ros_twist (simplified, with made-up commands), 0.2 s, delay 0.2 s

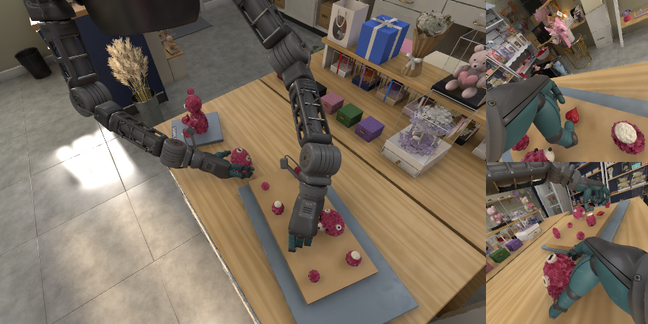R 365 207 40, -45 68 -58, 83 55 1, 96, tips 15 -12 123, 24 105 124, 6 106 125, -10 40 66. L 668 326 69, 4 -2 -100, -89 45 -4, 24, tips 16 -19 107, 17 -74 108, 6 -44 74, -10 -40 66. Base. Camera 929 211 729, -63 1 -78, 13 99 -9

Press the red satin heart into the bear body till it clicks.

right_twist: {linear: {x: 0.000, y: 0.000, z: 0.000}, angular: {x: 0.00, y: 0.00, z: 0.00}}
right_gripper: {position: 0.096}
right_thumb: {thumb_x: 0.000, thumb_y: 0.000, thumb_z: 0.000}
right_index: {index_x: 0.000, index_y: 0.000, index_z: 0.000}
right_middle: {middle_x: 0.000, middle_y: 0.000, middle_z: 0.000}
right_ring: {ring_x: 0.000, ring_y: 0.000, ring_z: 0.000}
left_twist: {linear: {x: -0.001, y: 0.001, z: -0.005}, angular: {x: 0.00, y: 0.00, z: 0.00}}
left_gripper: {position: 0.024}
left_thumb: {thumb_x: 0.000, thumb_y: 0.000, thumb_z: 0.000}
left_index: {index_x: 0.000, index_y: 0.000, index_z: 0.000}
left_middle: {middle_x: 0.000, middle_y: 0.000, middle_z: 0.000}
left_ring: {ring_x: 0.000, ring_y: 0.000, ring_z: 0.000}
cmd_vel: {linear: {x: 0.000, y: 0.000}, angular: {z: 0.00}}
